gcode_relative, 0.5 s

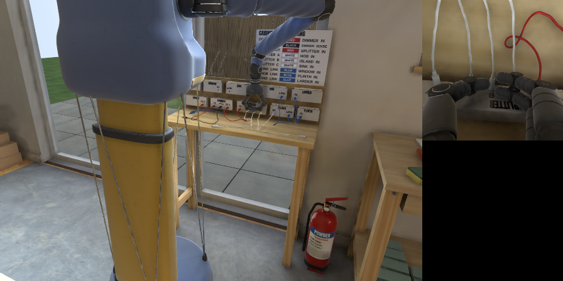R 726 -275 908, 12 0 -99, 1 100 0, 9, tips 0 -16 158, 15 15 159, -15 15 160. Camera -964 -661 1377, 86 34 -37, 38 -93 1

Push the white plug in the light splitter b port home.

G91 G1 X-2.9 Y-0.7 Z3.8 A0.0 B0.0 C0.0 S13.4
M100 (middle) 0.0 -1.4 -0.1
